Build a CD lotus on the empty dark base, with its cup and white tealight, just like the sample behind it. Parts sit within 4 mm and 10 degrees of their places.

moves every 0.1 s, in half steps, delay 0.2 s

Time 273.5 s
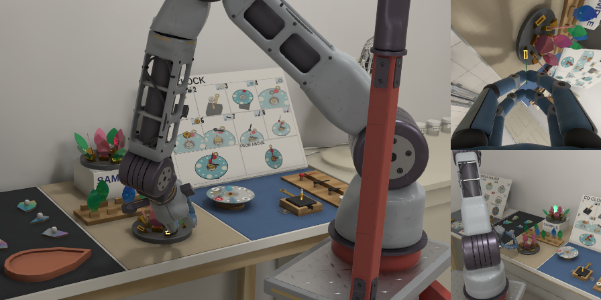C518 R482657612524565572472433569000t518496646i518507646m482504646r482494645e494526565

hold
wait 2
R500502502502500502500
R500506504504500502500
R499508506
R497508506502500500500
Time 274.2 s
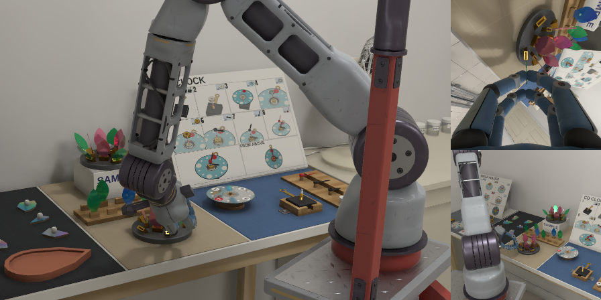C518 R482658613523564573471433568000t518496646i518507646m482504646r482494645e493527565

R497506506
R497508506
R497508506
R497508506
R497506506
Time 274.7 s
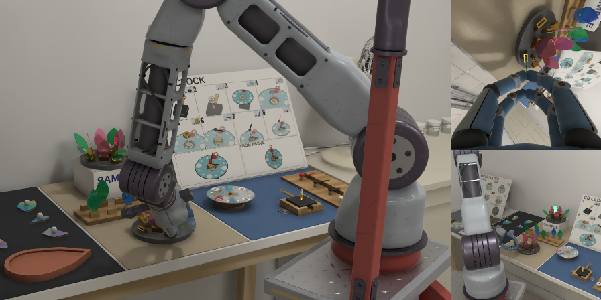C518 R481660614523563574472432567000t518496646i518507646m482504646r482494645e491529566

R497506506
R497506506
hold
hold
R500500500
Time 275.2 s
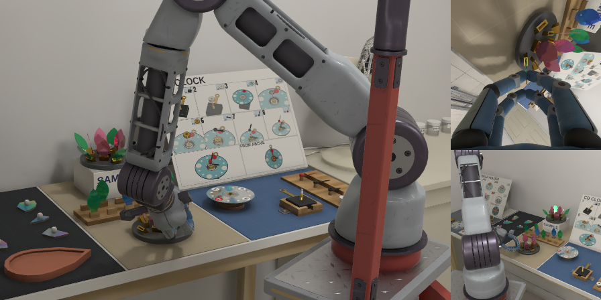C518 R480662615523563574472432567000t518496646i518507646m482504646r482494645e490530567

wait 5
Rt500509495i500485493m500486493r500514493
R502502500t500502499i500497499m500498499r500503499
Rt500499500i500501500m500501500r500499500
hold
Rt500499500i500501500r500499500
Rm500500499r500499500
Rt500496500i500504500m500503500r500497500
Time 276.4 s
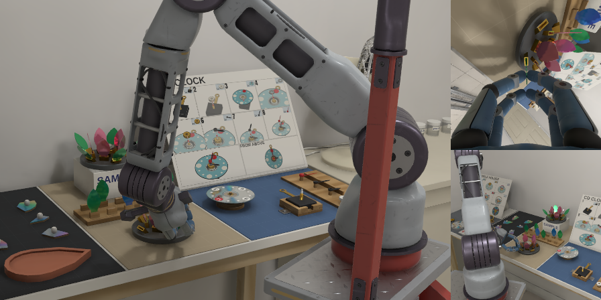C518 R481662615523563574472432567000t518494646i518509647m482506646r482492646e490530567

R498500498t500491500i500507500m500507500r500494500
R499494494t500492500
R495486489t500495500i500503500
R490474481498500500500m500503501
R479464475494500497500i500499500
R454450482487498490500
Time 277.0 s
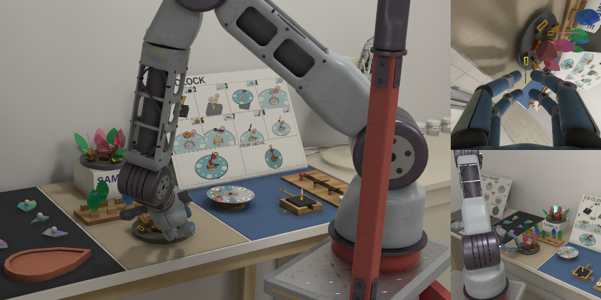C518 R480661614523563574472432567014t518485646i518516647m482513646r482486646e490530566

R430440499480496485500
R408436523472494482500
R396440542466494480500
R392450561462492479500
R394462572462492479500
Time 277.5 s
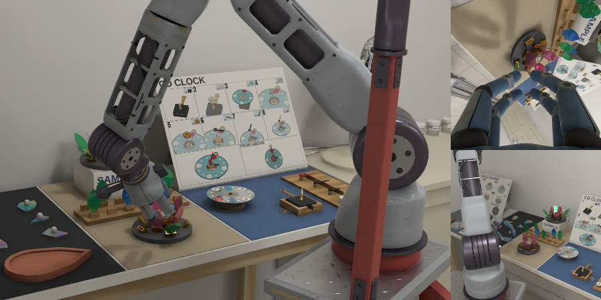C518 R464647613528572564463447576014t518485646i518515646m482514647r482486646e498522569

R401478586462490479500
R404496593462488481500
R416516596464488483500
R426530592466490486500
R446544578471492488500
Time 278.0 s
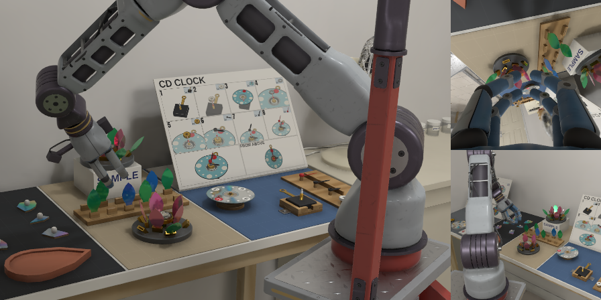C518 R439641632538583540450482585013t518485646i518515646m482514647r482486646e488538586

R467546558479492493500
R486540534488494497500
R498530520
R501516506
R502506502500500500500
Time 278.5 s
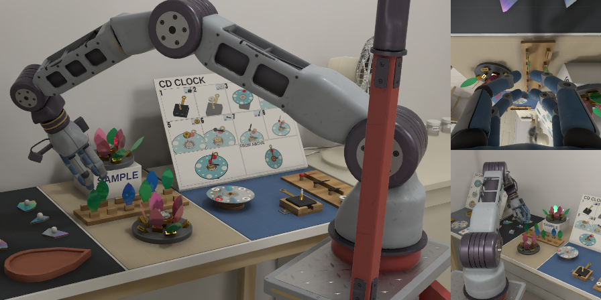C518 R429650647543587526445503584013t518485646i518515646m482514647r482486646e482556597

hold
hold
hold
R500502500
R502508502
R504516502500498500500
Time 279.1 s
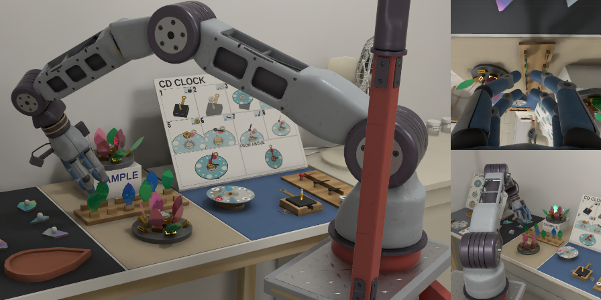C518 R430652648543587525445503583013t518485646i518515646m482514647r482486646e481558598

R508520503t500501500i500499500m500498500
R506516503t500504500i500495500m500495500r500504500
R504510502
R502504502t500504500i500495500m500494499
R502502500t500504500i500495500m500494500r500504500
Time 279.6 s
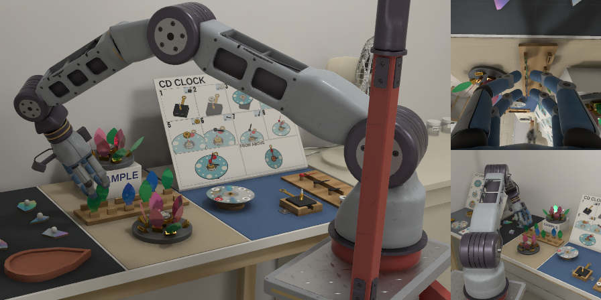C518 R431656648543587526444503583011t518487646i518514647m482513647r482486646e481559598

Rt500504500i500495500m500495500r500504500
Rt500504500i500495500m500496500
Rt500504500r500504500
R500494500t500501500i500498499r500501500
R500486500t500507496i500489494m500489494r500510495
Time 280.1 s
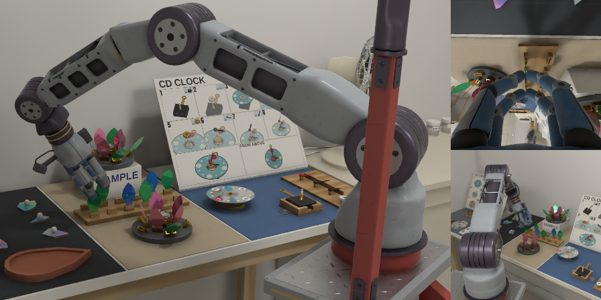C518 R431656648543587526444503583000t518492647i518507647m482506647r482491646e481559598

R500474498500496500500t500513493i500480489m500480489r500518490
R503462494500490500500t500516491i500475486m500475486r500523487
R508456487498478498500m500476486
R513456475495460493500i500477487
R516464468493444489500
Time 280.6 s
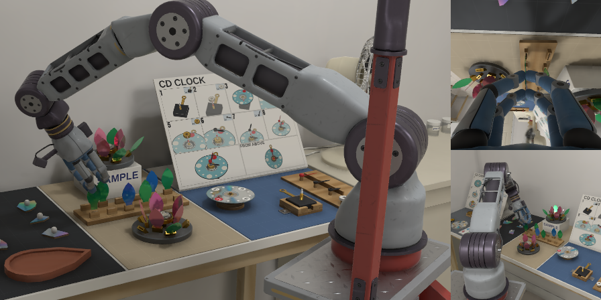C518 R431650648542587528440503580000t518494646i518505646m482504646r482493646e483552596

R519474464494436487500
R520492466496432483500
R520506466496432481500
R518520466499432478500
R518528466501434476500
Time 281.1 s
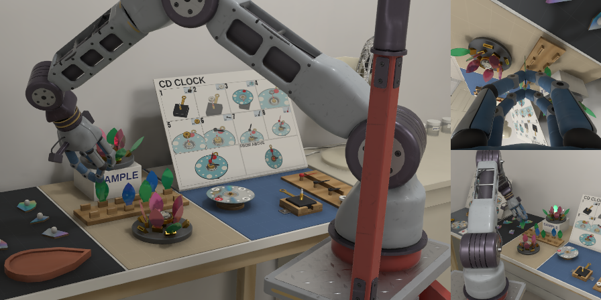C518 R436644640533584544410514540000t518494646i518505646m482504646r482493646e489537587

R519534464501434472500
R523532461504436470500
R524532457506438467500
R526528455506440465500
R526524457508444465500
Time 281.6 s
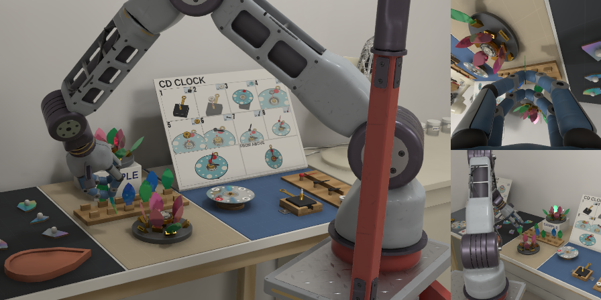C518 R441651631521577561408537486000t518494646i518505646m482504646r482493646e489533577

R525518459508448467500
R521516464508458471500
R518510472507468475500
R512508481506480483500
R511508493503490490500
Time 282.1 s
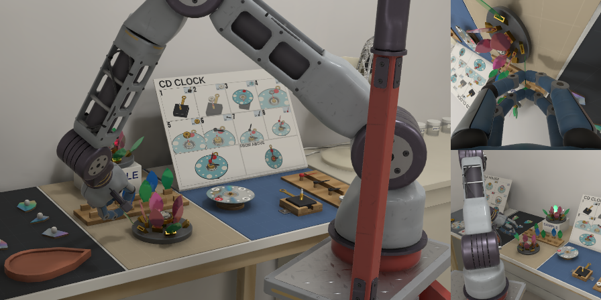C518 R446656622512568573434560455000t518494646i518505646m482504646r482493646e488533570

hold
hold
R500500500500500500500
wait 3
R502502502
R504506502
R503508504
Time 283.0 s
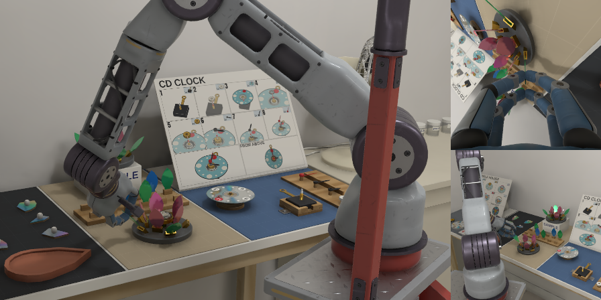C518 R448657620510565576444567451000t518494646i518505646m482504646r482493646e487534568

R503508504
R505508505
R506508503
R505508505
R505508505
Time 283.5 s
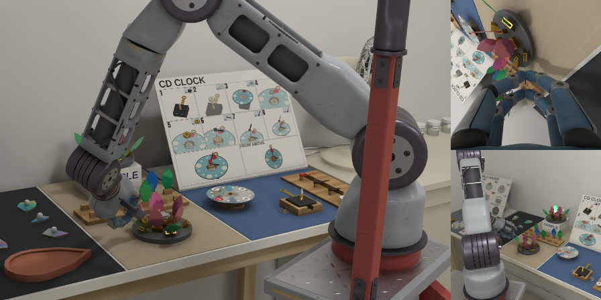C518 R449659621510565576444567451000t518494646i518505646m482504646r482493646e486535569

R505508505
R505506505
R504504502
R502502502
R500500500
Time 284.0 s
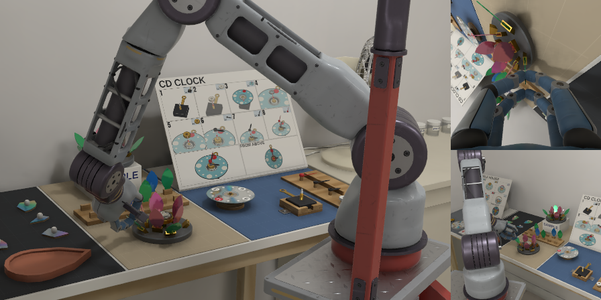C518 R451661622510565576444567451000t518494646i518505646m482504646r482493646e486536570

hold
hold
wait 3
R498502500t500511494i500484492m500483491r500516492
Rt500503499i500495498m500495498r500505498
Rt500499500i500501500m500501500r500499500
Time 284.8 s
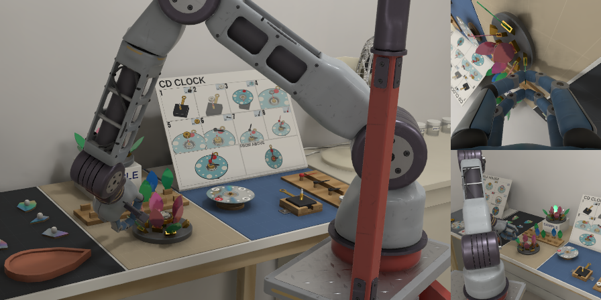C518 R451661622511565576444567451000t518494646i518505646m482504646r482493646e486536570

hold
Rt500499500
Ri500501500m500500499r500499500
Rt500497500i500503500m500503500r500497500
R500500498t500493500i500507500m500508500r500495500
R499494494i500507500
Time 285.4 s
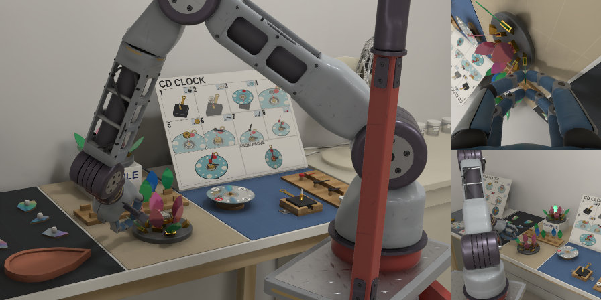C518 R450661622511565576444567451001t518491646i518508647m482506646r482490646e486536570

R497486490t500496500i500505500m500506500
R492478483500502502500i500502500
R487470478499508506500
R476460479496520514500
R466452486495532524500
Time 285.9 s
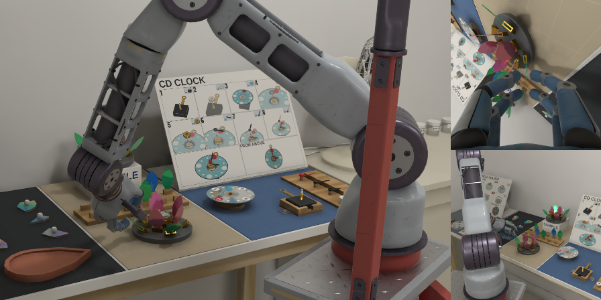C518 R449658620511565575443566451013t518485646i518514646m482514646r482486646e487534568

R454446500494546532500
R448446514494556535500
R446454530495560538500
R449460540498562536500
R453472555500564534500
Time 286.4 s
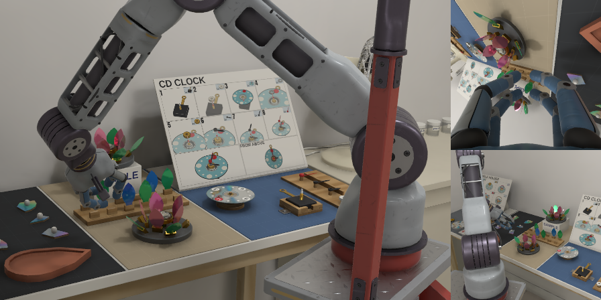C518 R439646619520572566415547475013t518485646i518514646m482514646r482486646e490531568

R454482563500566530500
R459496571503566529500
R464508578505566527500
R471522585509566523500
R475534588509566521500
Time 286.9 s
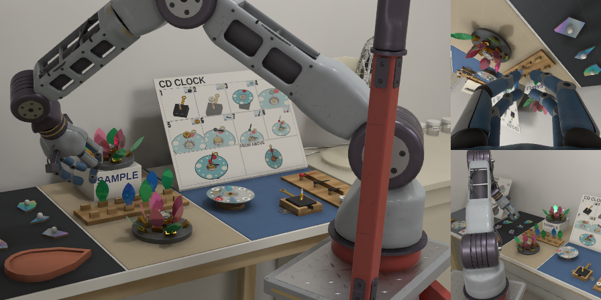C518 R428641633533579551406521528013t518485646i518514646m482514646r482486646e485539580

R484544583512564518500
R491548575512558514500
R497552560511546509500
R502546547509534507500
R505536527505522505500
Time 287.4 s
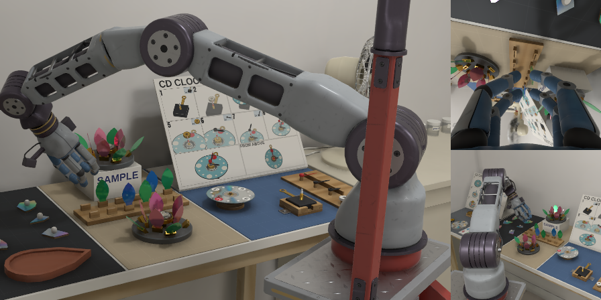C518 R424651653545582536434503575013t518485646i518514646m482514646r482486646e478564596

R504526517504512502500
R503514506
hold
R500500500
hold
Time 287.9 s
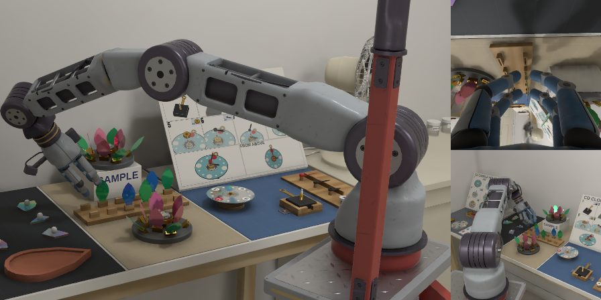C518 R425658658548582533445499584013t518485646i518514646m482514646r482486646e477577601

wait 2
R502502502496498500500
R503504504494498497500
R505512507494500497500
R507520507496500498500t500501500i500499500m500499500r500501500
R509520507t500504500i500495500m500496500r500504500
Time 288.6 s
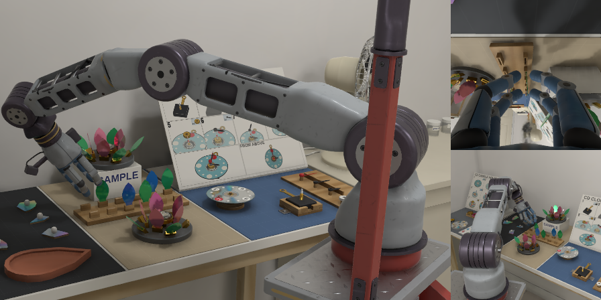C518 R425658659548582531444501583013t518485646i518514646m482514646r482486646e477577602

R507514505
Rt500504500i500495500m500496500r500504500
R500502500t500504500i500495500m500496500r500504500
Rt500504500i500495500m500496500r500504500
Rt500504500i500495500m500496500r500504500
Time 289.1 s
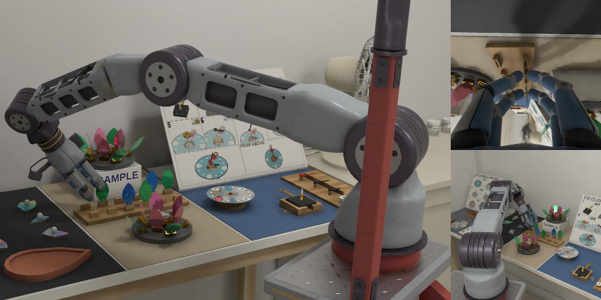C518 R427662660549582530444503583005t518489646i518510647m482510646r482490646e477580603

Rt500504500m500496500r500504500
Rt500502499i500496498m500496498r500504498
Rt500507496i500488493m500488494r500511494
R500496500t500502498i500495497m500496497r500504497
R500486500m500497498r500503498
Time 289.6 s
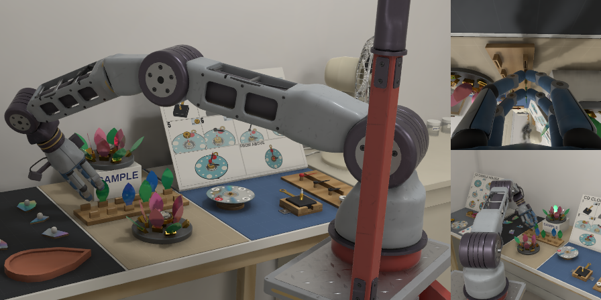C518 R426662660549582530444503583000t518493647i518506647m482507647r482493647e477580603

R502470498498498498500
R505456495495494493500t500502499
R512450487488488484500
R521452478479478473500i500497499
R530468469470470464500t500502499
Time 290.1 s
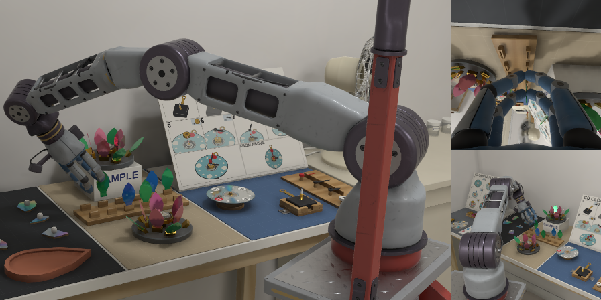C518 R427655659550581530442506581000t518492646i518505646m482507646r482493646e477577603

R535490460463466457500
R542516457459468457500
R546536455459470459500i500497498
R547542460464476465500i500496498
R545546463473482474500
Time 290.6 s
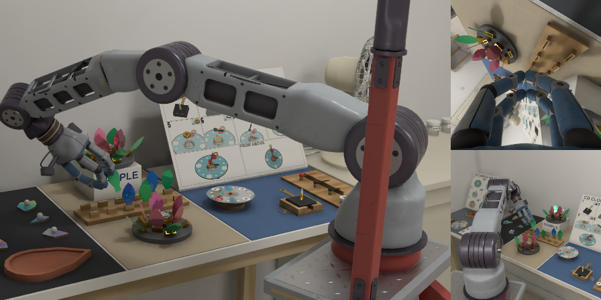C518 R438653649570568523433552553000t518492646i518506646m482507646r482493646e476578600

R538540472484490484500
R527530479491496493500
R513518490
R507506495500500500500
hold
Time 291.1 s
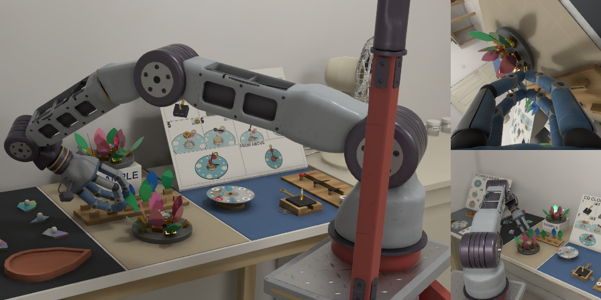C518 R446662643577561520436567538000t518492646i518505646m482507646r482493646e475578599

R500500500
hold
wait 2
R500502500
R502506500
R504508499
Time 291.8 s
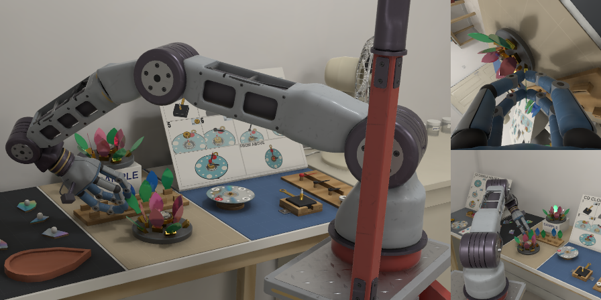C518 R446662643577561521436567538000t518492646i518505646m482507646r482493646e475578598

R506510497
R507508495
R507508495
R506508497
R506510497
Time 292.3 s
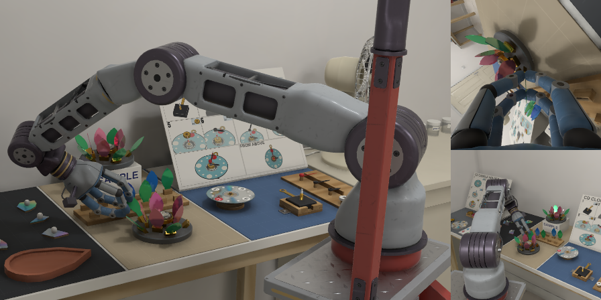C518 R448664642577561521436567538000t518492646i518505646m482507646r482493646e475578598

R504508497
hold
hold
hold
Ri500498499m500497499r500503499
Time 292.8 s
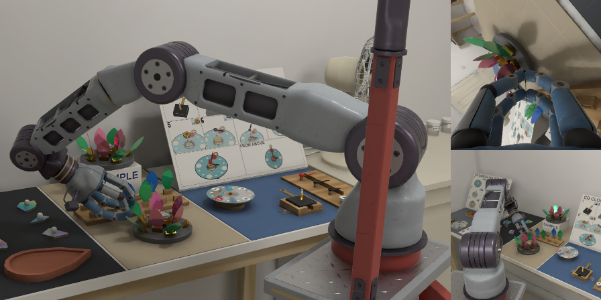C518 R449666641577561521436567538000t518492646i518505646m482507646r482493646e475577598

R500502502t500498500i500502500m500501500r500499500
Rt500494501i500507501m500506501r500494501
Rt500493501i500508501m500507501r500493501
Rr500493501
Rt500498500i500504500r500496500
Rr500499500
R498498500
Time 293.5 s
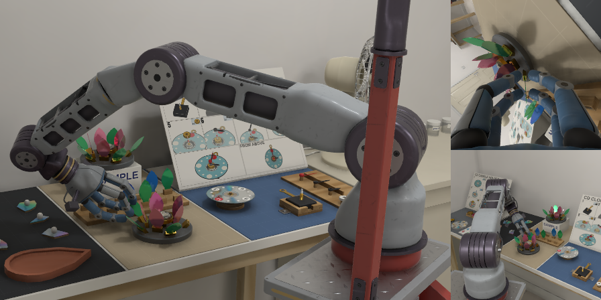C518 R449666642577561521436567538012t518486647i518513647m482513647r482486647e475578598

R494492497
R486484496
R476470501504502502500
R467458508507506509500
R473438521518514520500
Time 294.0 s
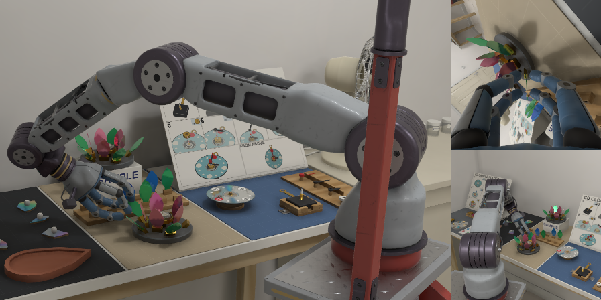C518 R446663641576561521436566539013t518486647i518514647m482514647r482486647e475578598

R485426536528520532500
R511426554535528543500
R533440562537534547500
R552462569534538549500
R558488566531536546500
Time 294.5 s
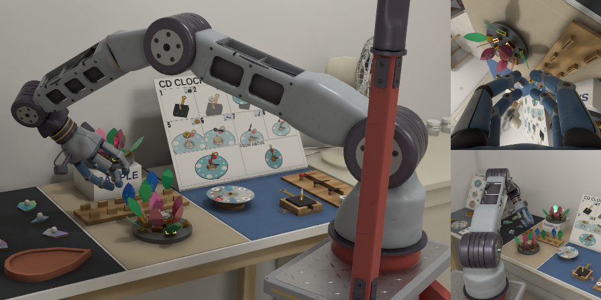C518 R444648650563574523431540561013t518486647i518514647m482514647r482486647e480564599

R557514557524528537500
R547528544517520526500
R531534528508512515500
R518526514503506506500
R507516505
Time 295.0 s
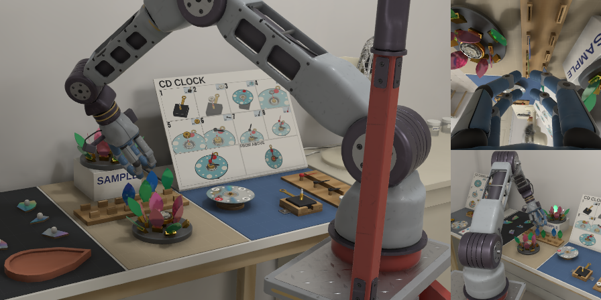C518 R456649664543586526443504582013t518486647i518514647m482514647r482486647e495542606

hold
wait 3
R500504502
R500510504
R503518504
R505522505502500502500t500502500i500498500m500498500r500502500
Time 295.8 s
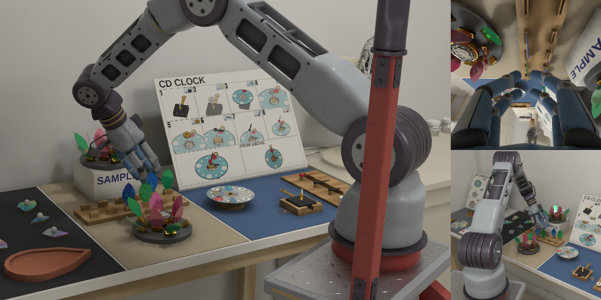C518 R457652665543587526444502583013t518486647i518514647m482514647r482486647e495542608

R507518505t500505500i500495500m500494500r500505500
R506512503t500505500
Rt500505500i500495500m500494500r500505500
Rt500505500i500495500m500494500r500505500
R500500500t500505500i500495500r500505500
